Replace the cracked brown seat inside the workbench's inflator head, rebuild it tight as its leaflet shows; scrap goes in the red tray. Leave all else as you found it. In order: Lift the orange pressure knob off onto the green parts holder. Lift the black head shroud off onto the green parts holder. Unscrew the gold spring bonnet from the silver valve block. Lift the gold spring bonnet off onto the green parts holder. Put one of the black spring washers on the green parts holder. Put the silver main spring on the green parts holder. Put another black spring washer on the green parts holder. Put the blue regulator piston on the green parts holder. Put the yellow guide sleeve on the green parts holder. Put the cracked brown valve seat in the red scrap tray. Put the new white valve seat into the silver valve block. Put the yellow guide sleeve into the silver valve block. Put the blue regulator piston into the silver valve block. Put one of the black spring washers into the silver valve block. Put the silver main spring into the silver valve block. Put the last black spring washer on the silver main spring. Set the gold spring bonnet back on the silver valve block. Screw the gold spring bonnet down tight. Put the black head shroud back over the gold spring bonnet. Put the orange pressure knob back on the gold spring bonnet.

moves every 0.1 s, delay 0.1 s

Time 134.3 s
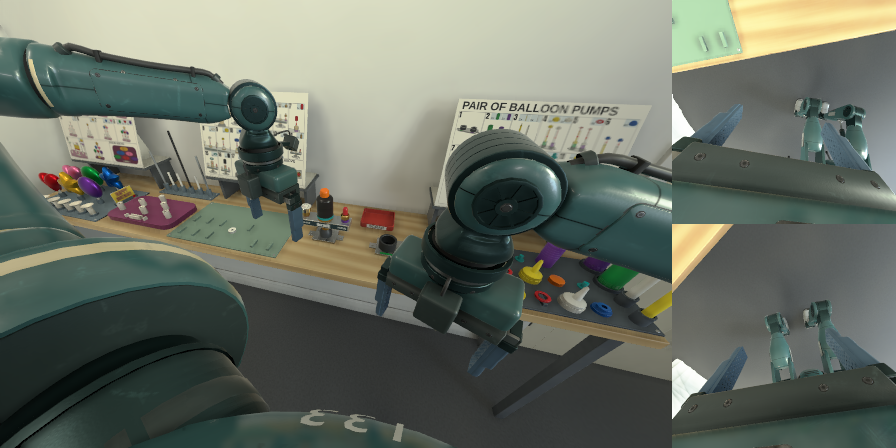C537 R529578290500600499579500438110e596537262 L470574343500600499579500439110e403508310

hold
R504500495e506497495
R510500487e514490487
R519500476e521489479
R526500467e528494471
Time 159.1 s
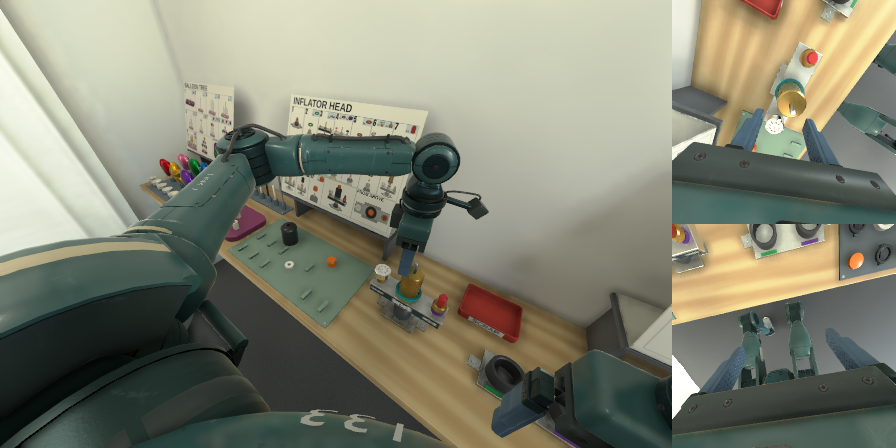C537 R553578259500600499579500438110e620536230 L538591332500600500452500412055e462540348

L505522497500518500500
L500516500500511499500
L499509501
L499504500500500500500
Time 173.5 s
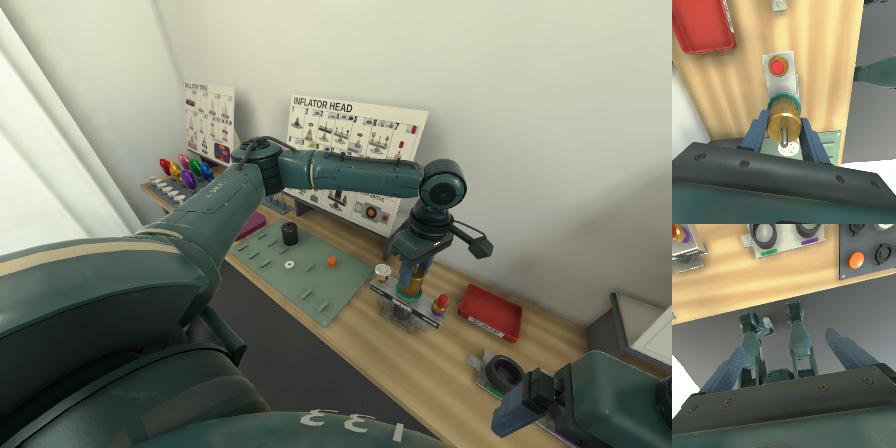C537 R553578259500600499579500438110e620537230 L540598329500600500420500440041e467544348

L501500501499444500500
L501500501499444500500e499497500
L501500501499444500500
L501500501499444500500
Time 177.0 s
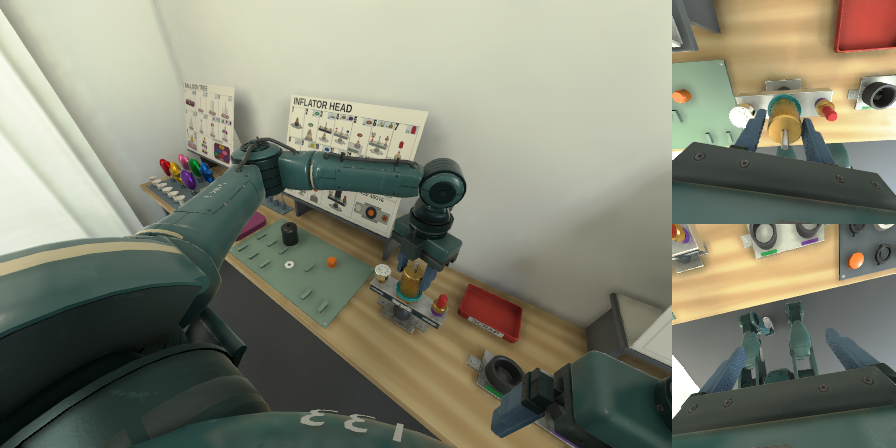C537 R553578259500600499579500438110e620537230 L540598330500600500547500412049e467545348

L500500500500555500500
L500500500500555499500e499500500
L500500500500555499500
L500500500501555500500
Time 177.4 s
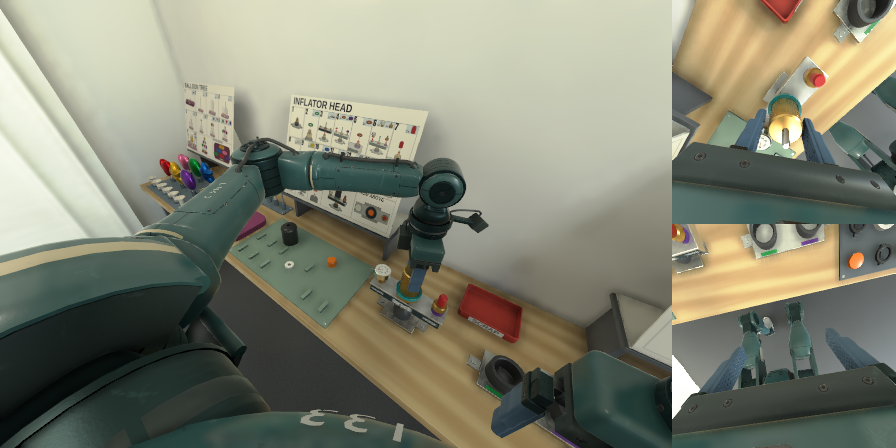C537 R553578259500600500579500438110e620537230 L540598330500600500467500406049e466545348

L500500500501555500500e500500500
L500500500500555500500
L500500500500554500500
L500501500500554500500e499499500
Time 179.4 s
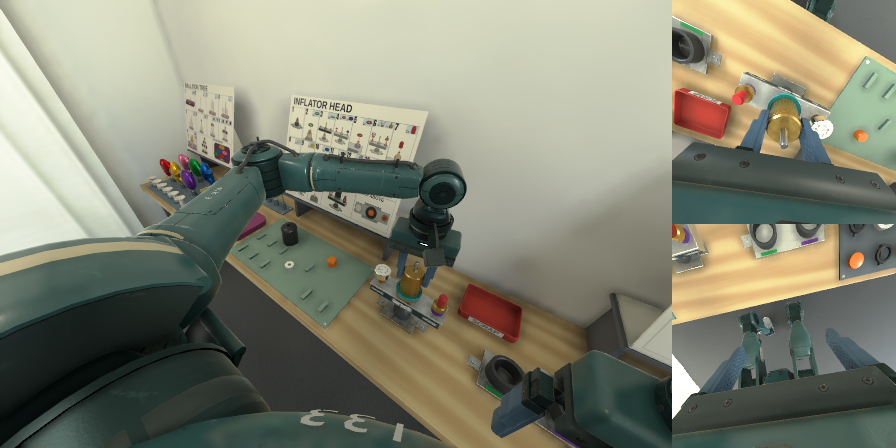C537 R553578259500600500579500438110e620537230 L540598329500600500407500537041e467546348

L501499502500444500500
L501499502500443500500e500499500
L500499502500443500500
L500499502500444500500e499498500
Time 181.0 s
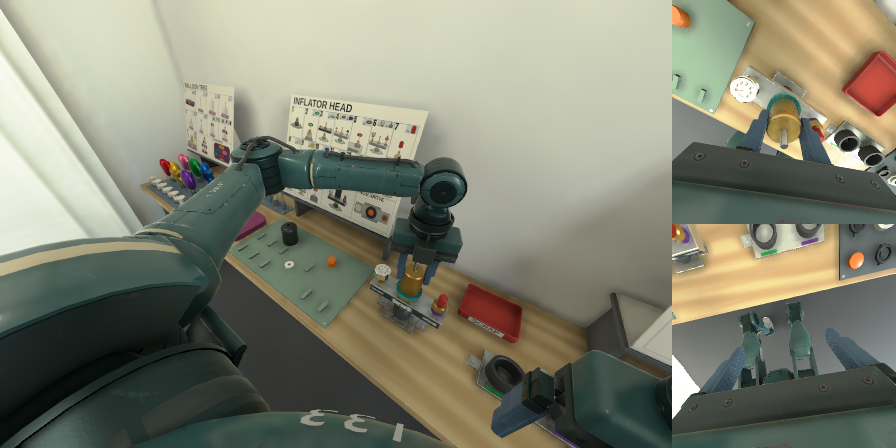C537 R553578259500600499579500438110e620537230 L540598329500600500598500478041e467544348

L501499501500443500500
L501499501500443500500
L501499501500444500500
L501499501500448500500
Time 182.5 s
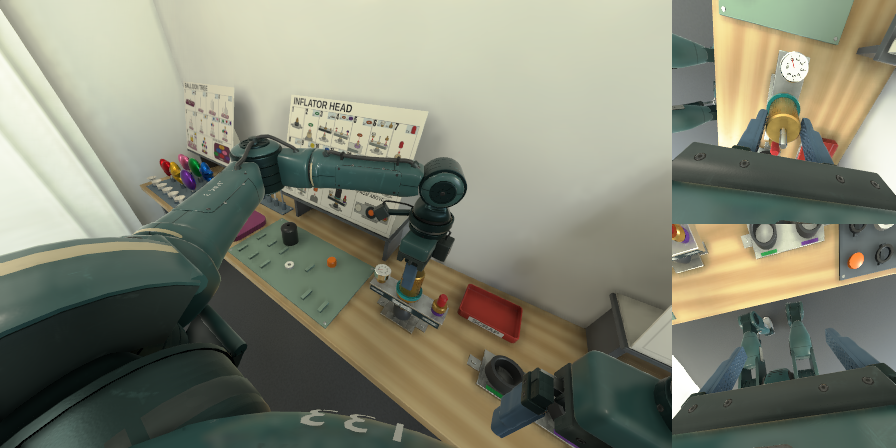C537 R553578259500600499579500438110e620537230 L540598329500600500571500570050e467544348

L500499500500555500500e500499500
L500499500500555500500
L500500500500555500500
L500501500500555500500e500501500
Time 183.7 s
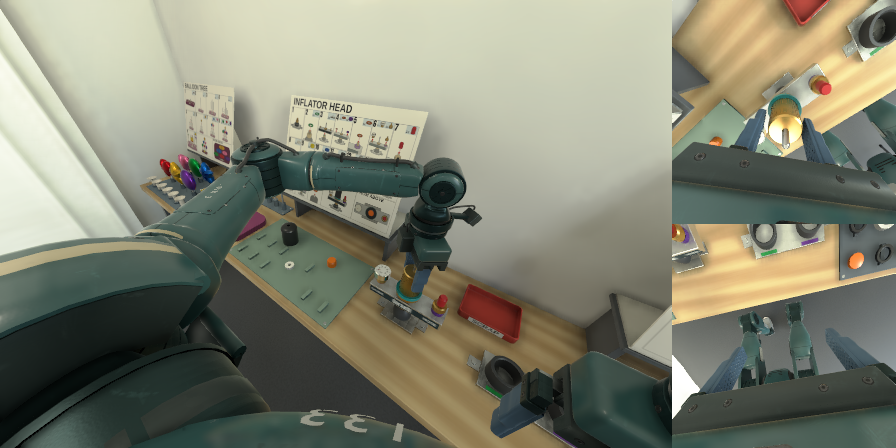C537 R553578259500600499579500438110e620537230 L540598330500600500487500401049e467545348

L500500500500555500500e499499500
L500500500500555499500
L500500500501555499500
L500500500501555500500
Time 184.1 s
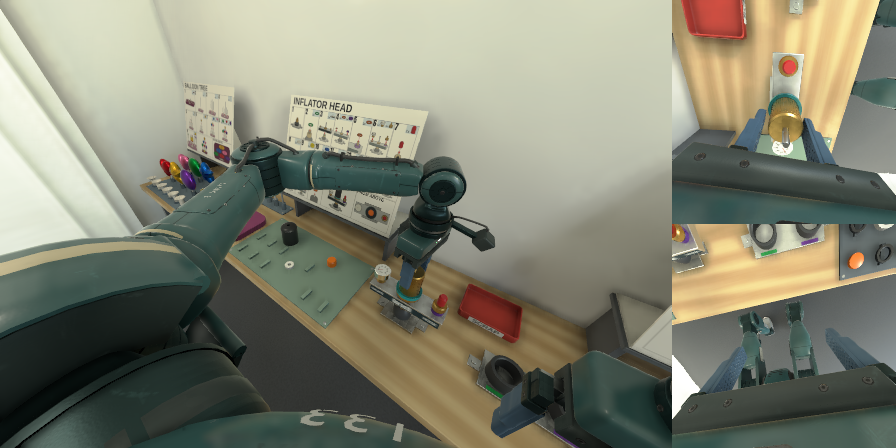C537 R553578259500600499579500438110e620537230 L540598330500600500419500442049e466545348

L500500500501555500500e500499500
L500500500500555500500
L500500500500555500500
L500500500500555500500e499499500
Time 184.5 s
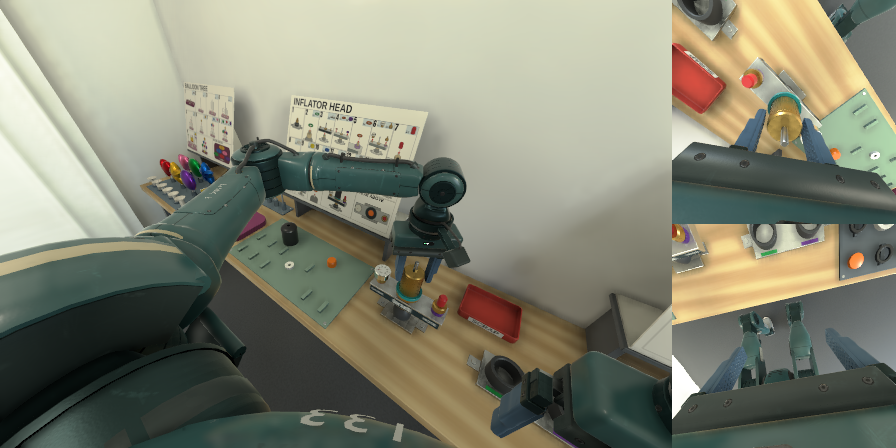C537 R553578259500600500579500438110e620537230 L540598330500600500402500521049e467545348

L500500500500555500500
L500500500500555499500
L500500500500555499500
L500500500501555499500e500499501
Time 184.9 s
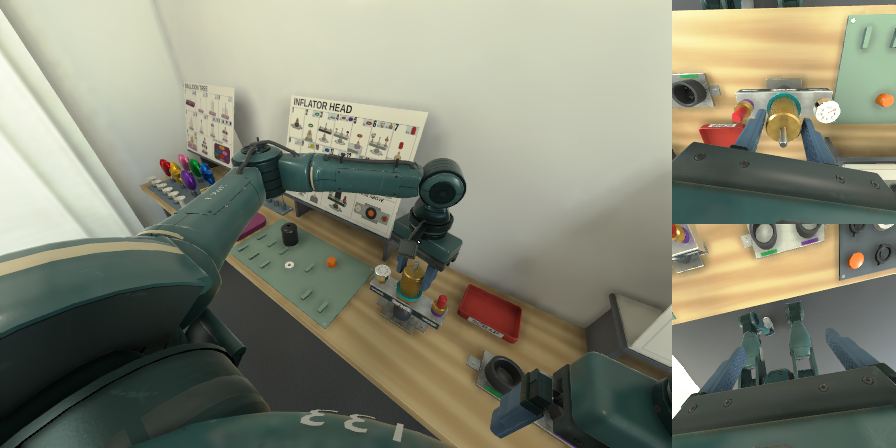C537 R553578259500600499579500438110e620537230 L540598330500600500449500586049e467546348

L500500500501547500480
L500500500500509500500
L500500500500468500500
Re500501500 L500500502500448500500e500497500
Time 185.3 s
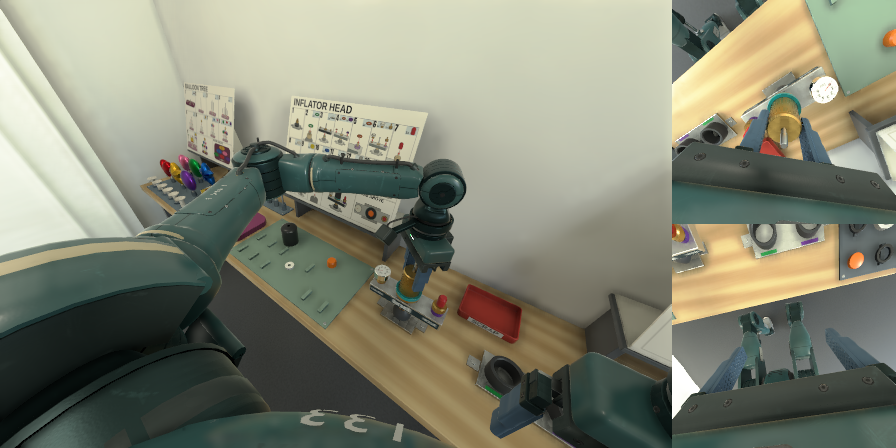C537 R553579259500600500579500438110e620537230 L540598329500600500483500599042e467546348

L500500502500444500500
L500500501500443500500
L500500501499443500500
L500500501499443500500e499499500
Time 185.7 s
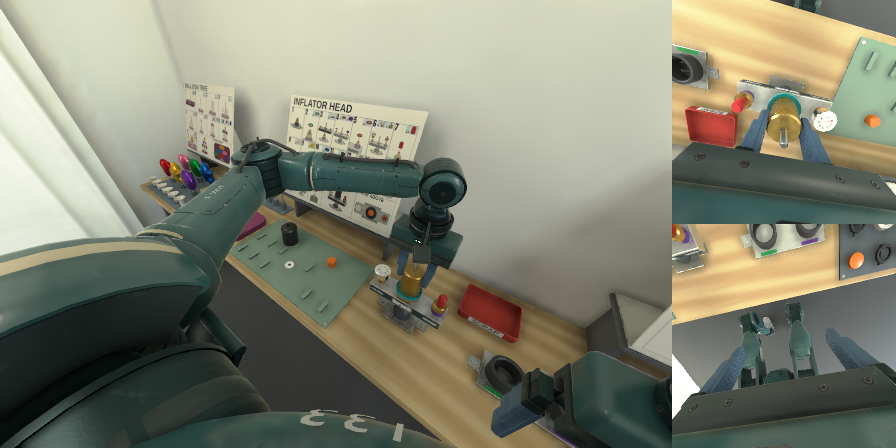C537 R553578259500600500579500438110e620537230 L540598329500600500417500555042e467545348

L501500501499443500500
L501500501499444500500
L501500501500444500500e499499500
L501500501500443500500
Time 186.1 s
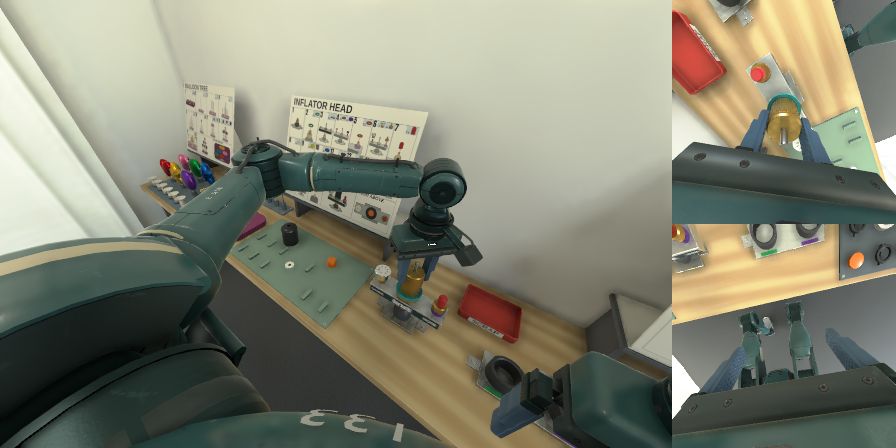C537 R553578259500600499579500438110e620537230 L540598329500600500403500476042e467546348

L501500501500443500500
L501500501500444500500e499496500
L501500501499444500500
L501500501499443500500
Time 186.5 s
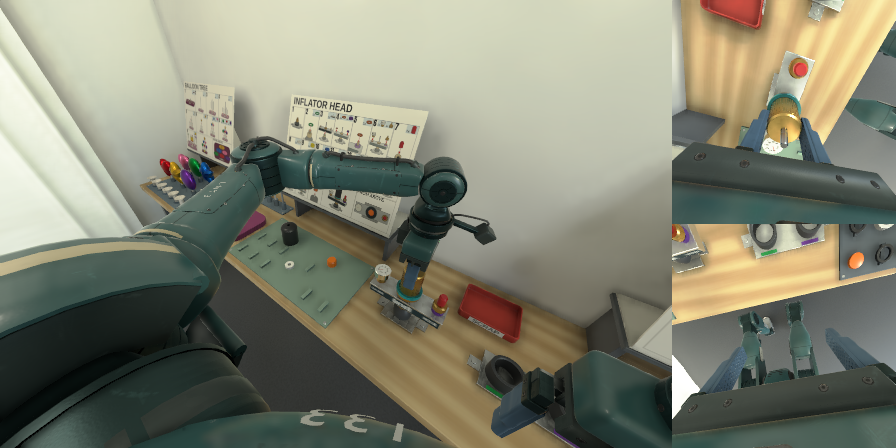C537 R553578259500600499579500438110e620537230 L540597329500600500451500413041e467544348

L501500501499443500500
L501500501499444500500
L501500502499444500500e500499500
L501500502499443500500
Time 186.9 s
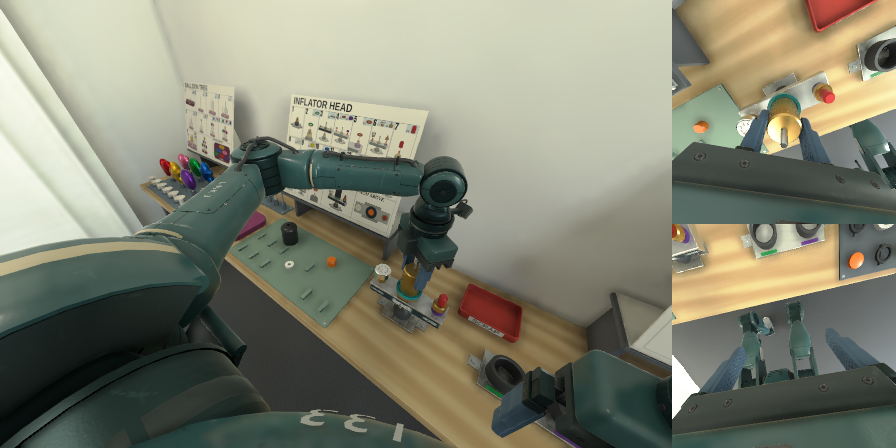C537 R553578259500600500579500438110e620537230 L540597329500600501531501405041e467545348

L501500502499443500500
L501500502499444500500e499497500
L501499502500443500500
L501499502500443500500
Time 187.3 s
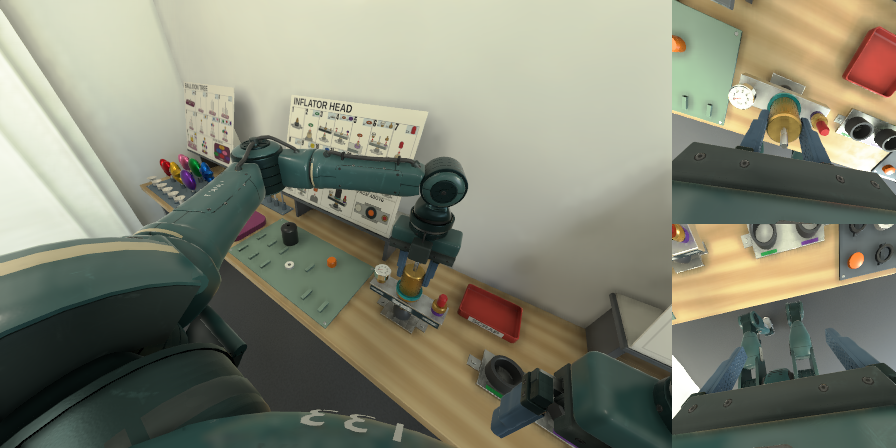C537 R553578259500600500579500438110e620537230 L540598329499600500591501459041e467544348

L501499502500444500500
L501498502500444500500
L501498502500443500500e499496500
L501497502500443500500
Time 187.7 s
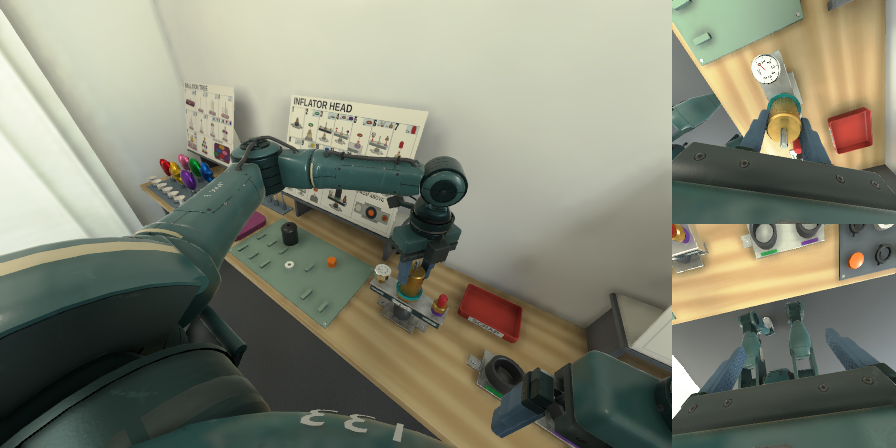C537 R553578259500600500579500438110e620537230 L540597329500600500592500539041e467544348

L501497502500447500500
L500498501500467500500
L500498501501488500500
hold
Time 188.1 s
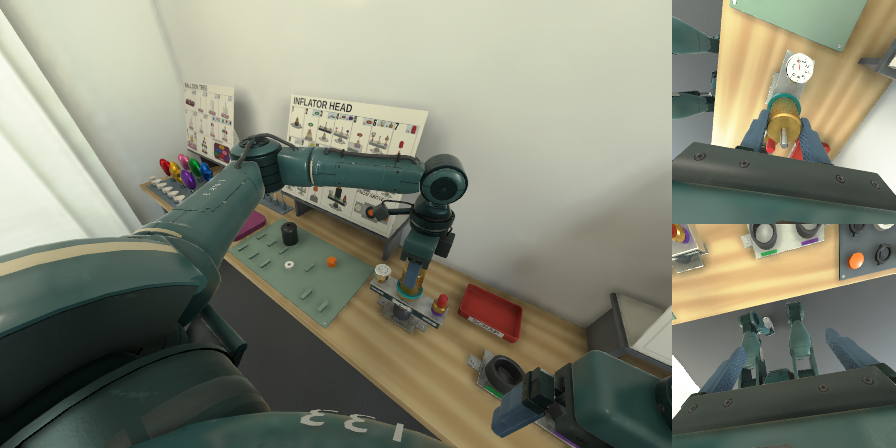C537 R553578259500600499579500438110e620537230 L540597329500600500554500584041e467543348

hold
L500489500
L500477500
L500464499
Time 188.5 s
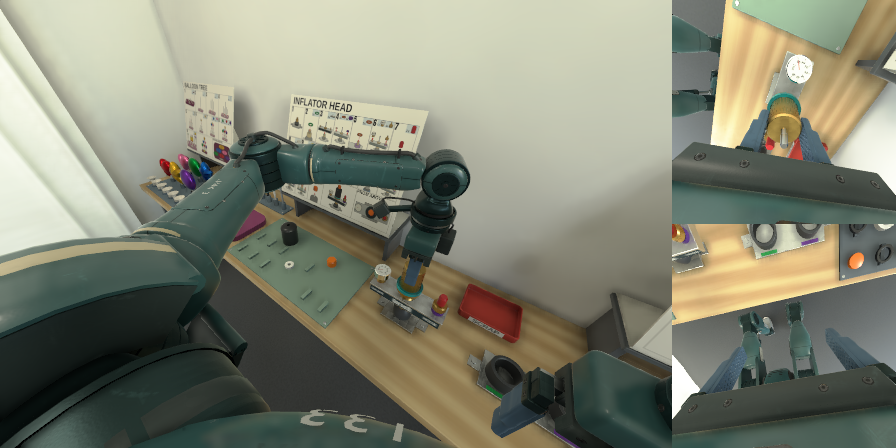C537 R553578259500600499579500438110e620537230 L540594330500600500553500585041e467542348

L499459500500501500500e500479498
L493469505500507500500e493484499
L484486512500515500500e483495501
L475496519500518500500e472502502
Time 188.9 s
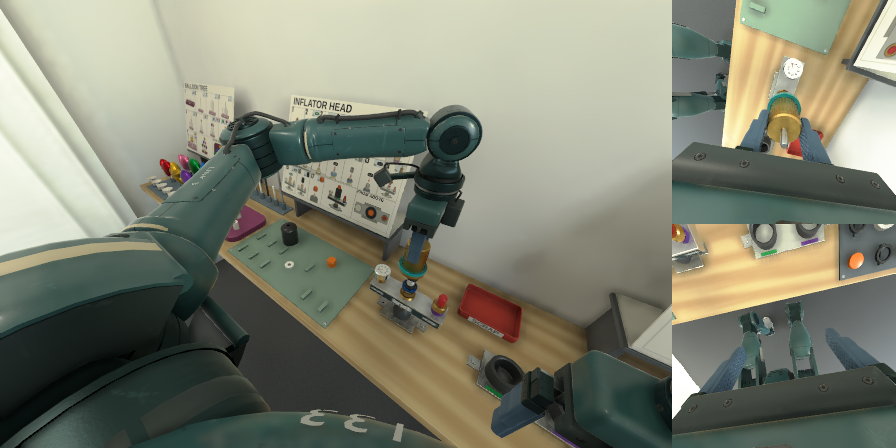C537 R553578259500600500579500438110e620537230 L538580331500600500559500580041e466535347

L469499524500518500500
L466500526500519500500
L466502526500519500500
L467503526500518500500
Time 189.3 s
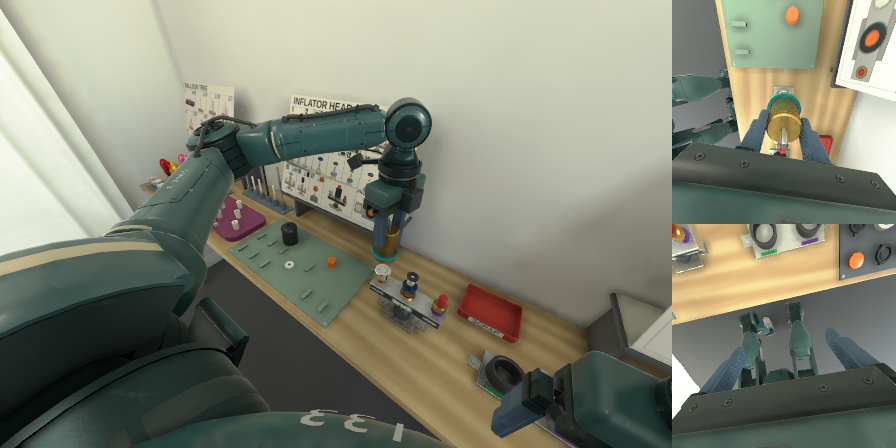C537 R553578259500600499579500438110e620537230 L525580342500600500580500560041e452537348

L467504526500518500500
L466506526501519500500
L466507525501519500500
L467509525500518500500e472503491
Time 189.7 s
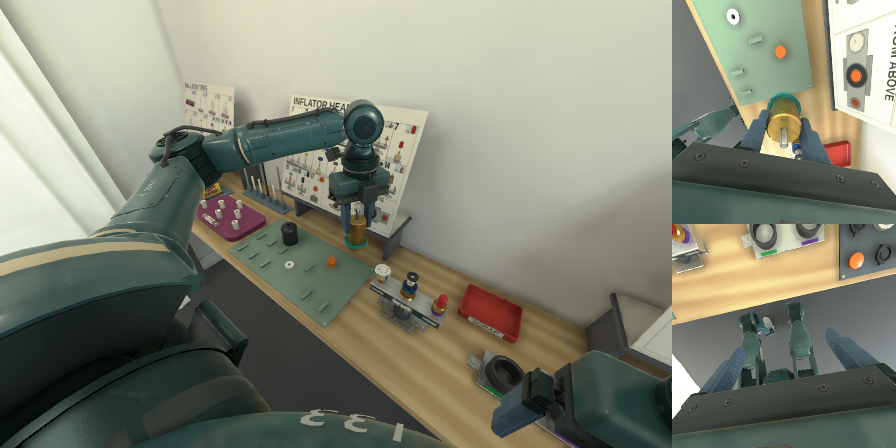C537 R553578259500600500579500438110e620537230 L510582353501600500593499536041e437541346

L468511525500518501500
L469512525501519500500
L469515524501519500500
L469517524500518500500
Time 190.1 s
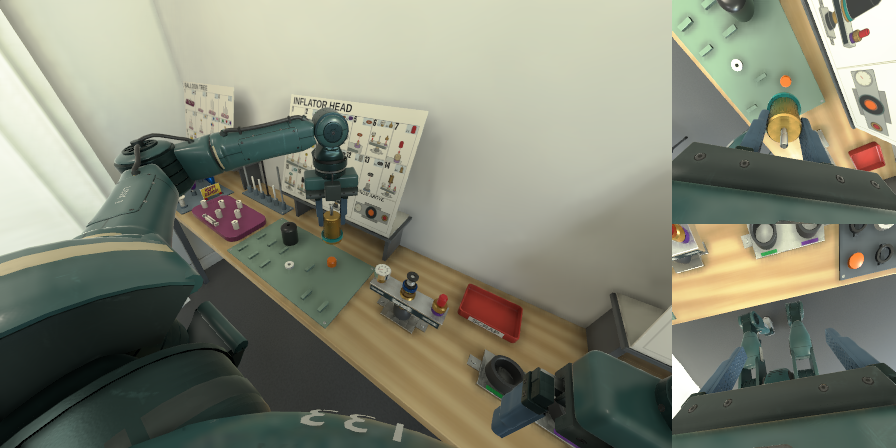C537 R553578259500600499579500438110e620537230 L496587364501600500600499509041e426543341

L471520522500518500500
L473524521501519500500
L476528519501519501500
L480532516501518501500
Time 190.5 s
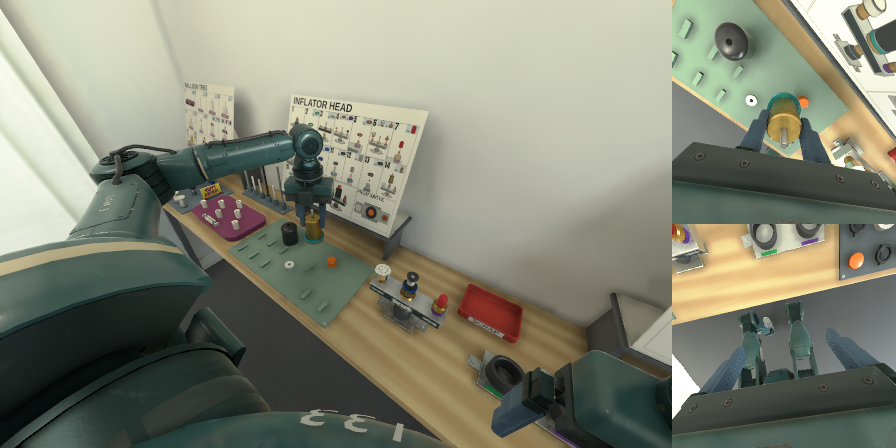C537 R553578259500600500579500438110e620537230 L484597374500600500598500481041e418546337

L485533512500518500500
L491531507500519500500
L496526503501519500500
L499520501501519500500
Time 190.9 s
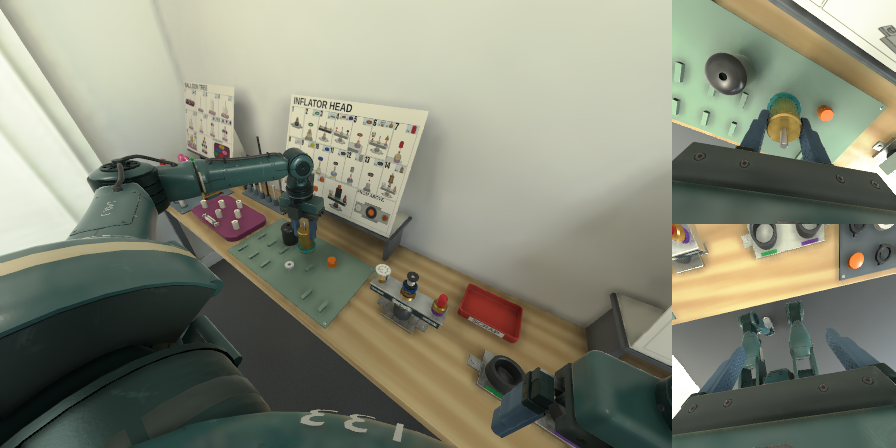C537 R553578259500600499579500438110e620537230 L479611378500600500589500454041e416549336

L500514500500517500500e501499501
L500509500500510500500
L500504500
hold
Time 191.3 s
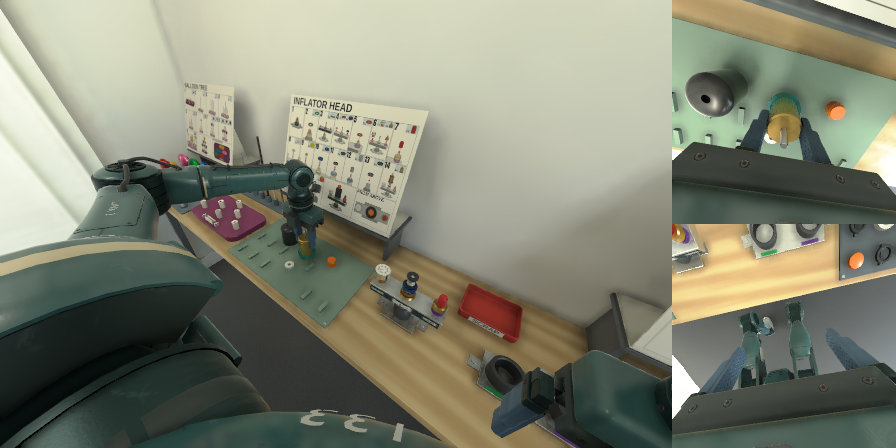C537 R553578259500600499579500438110e620537230 L478617378500600500578500438041e416549336

hold
L500499500
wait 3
L500500500500500500514
hold
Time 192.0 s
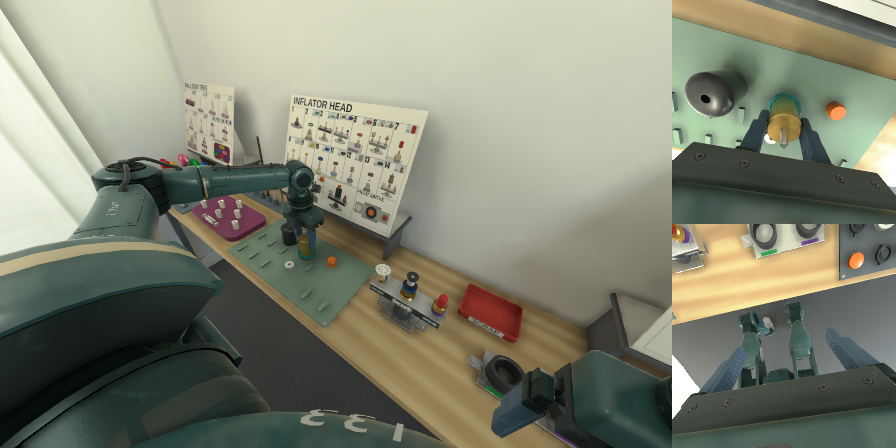C537 R553578259500600499579500438110e620537230 L478617378500600500578500438042e416550336

L500500500
hold
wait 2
L500494500
L500487499
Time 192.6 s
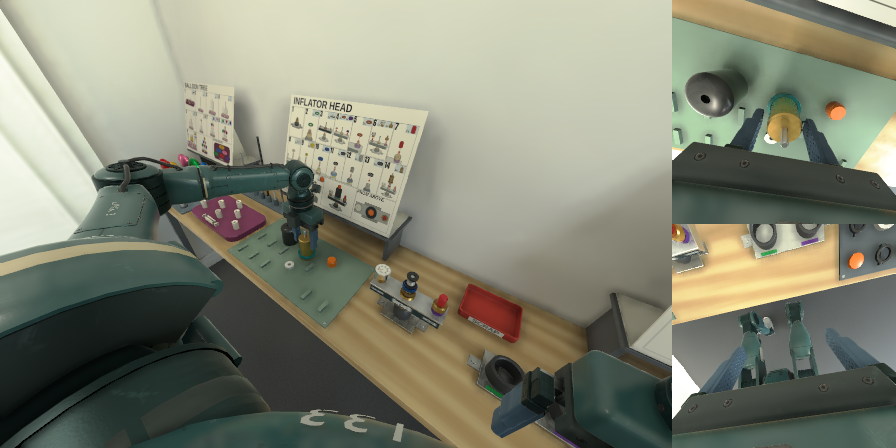C537 R553578259500600499579500438110e620537230 L478617378500600500578500438055e416550336

L500479499
L501472498
L510465492
L520462484500501500480
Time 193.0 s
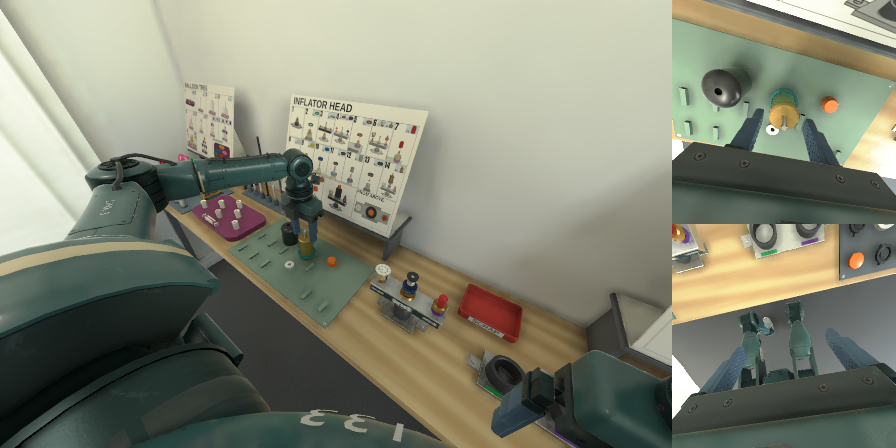C537 R553578259500600499579500438110e620537230 L479608378500600500578500438055e415548336

L530468477
L536476472
L539483470499500500500e523493512
L541487469e525492512
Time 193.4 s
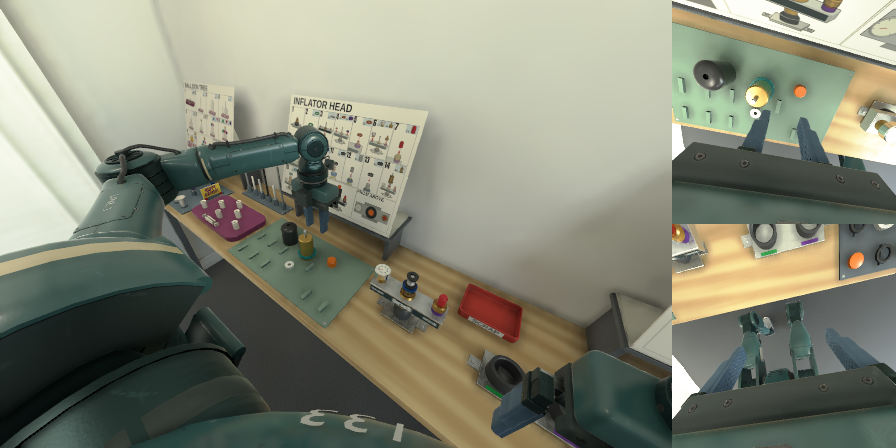C537 R553578259500600499579500438110e620537230 L490595369500600501578500437035e420546339

L541491467
L542492467
L542493468
L542495467
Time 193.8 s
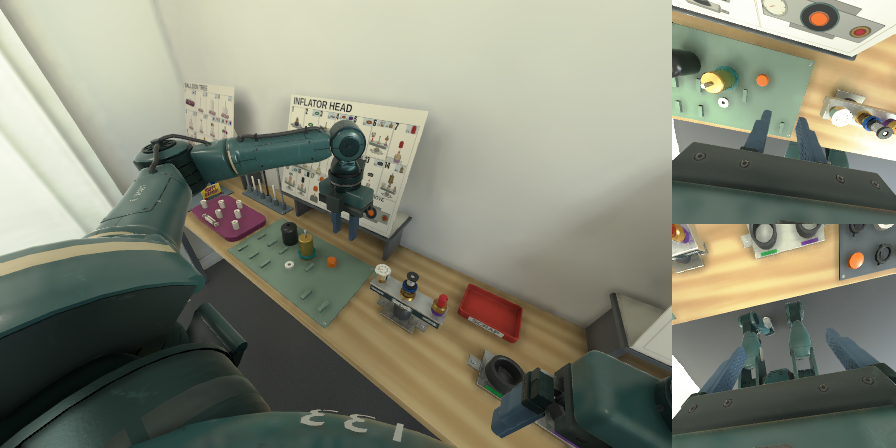C537 R553578259500600499579500438110e620537230 L508590355500600501578500438035e433543344

L542497467e541495508
L541499468e542493505
L539500470e542496503
L536501472
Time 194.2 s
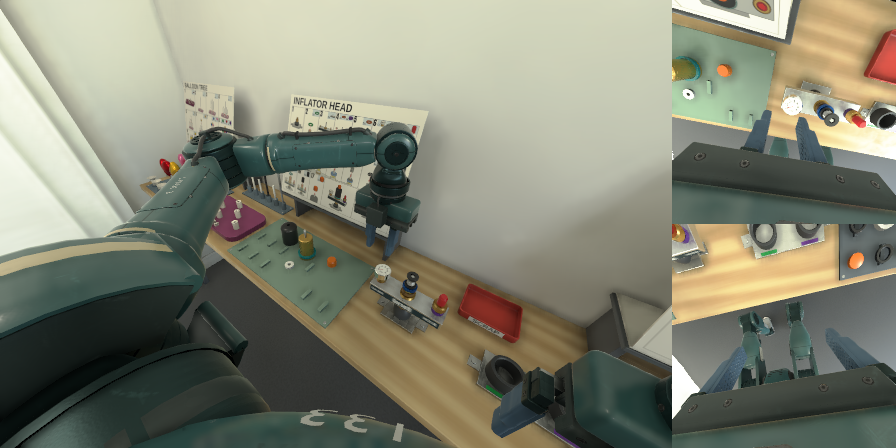C537 R553577259500600499579500438110e620536230 L526588340500600501578500437035e451540348

L530504476
L522508483
L512514491
L504520497
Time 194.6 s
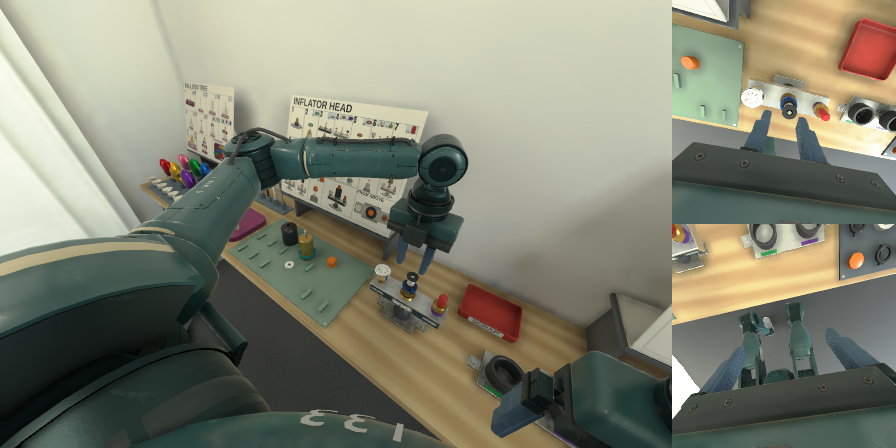C537 R553578259500600499579500438110e620537230 L539590330500600501578500438035e465541348

L500517500
L499510501
L500504500
hold
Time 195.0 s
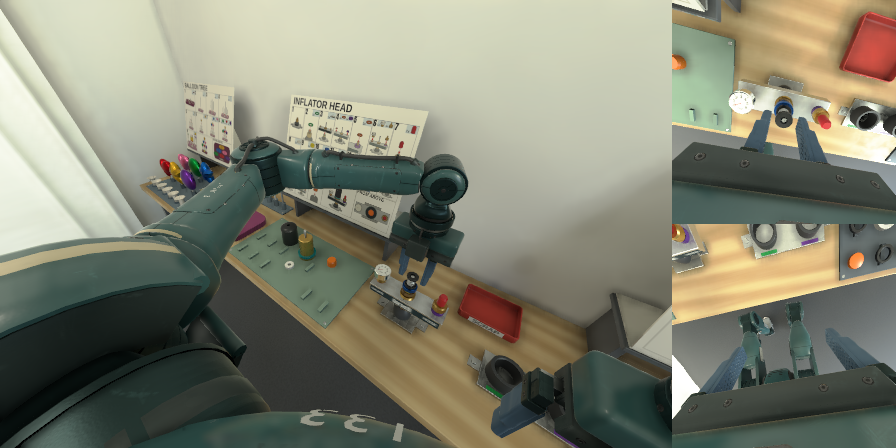C537 R553578259500600499579500438110e620537230 L540597329500600500578500437035e466545348

L500500500
L500500500500500500465
hold
L500500500
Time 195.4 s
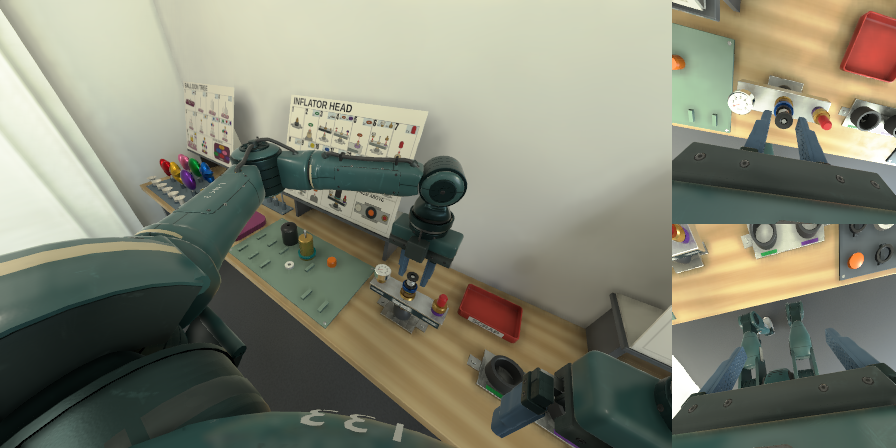C537 R553578259500600499579500438110e620537230 L540597329500600500578500437031e466545348

hold
hold
hold
L500494500
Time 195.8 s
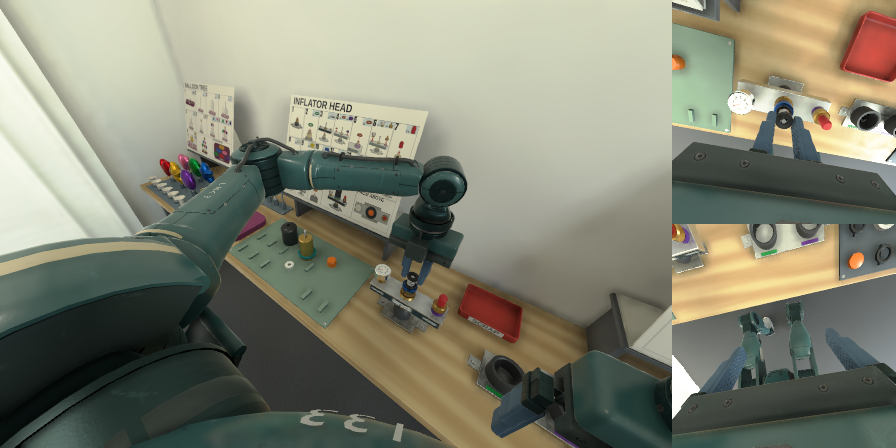C537 R553578259500600499579500438110e620537230 L540597329500600500578500437023e466545348

L498489501
L489489506
L478492512
L466497519e462498501
